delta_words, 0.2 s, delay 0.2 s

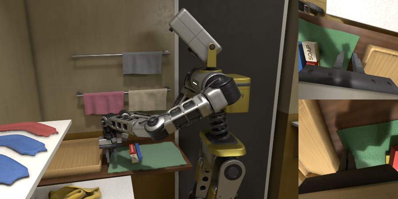R -227 545 1115, -37 93 -7, 91 38 16, 2. L -204 529 971, 0 100 -1, -99 0 -17, 25. Base. Camera 571, -1 23 97, 100 3 0

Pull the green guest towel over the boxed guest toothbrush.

R tipaway 0 close 2 L down 19 tipaway 0
